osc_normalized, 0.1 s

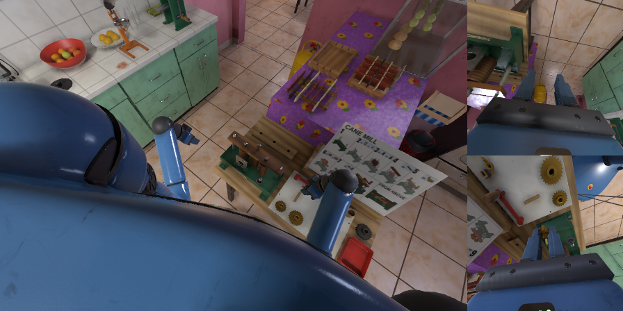R 403 -179 1001, 9 16 -98, -88 48 0, 18. L 421 395 1014, 41 -11 -90, 26 97 0, 41. Base. Camera 88 26 1731, 41 19 -89, 41 -91 0

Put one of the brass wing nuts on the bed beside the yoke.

[0.046, 0.123, 0.063, 0.001, 0.002, -0.029, 1.00, 0.000, 0.000, 0.000, 0.000, 0.000, 0.000, 0.13, 0.000, 0.000, 0.000]
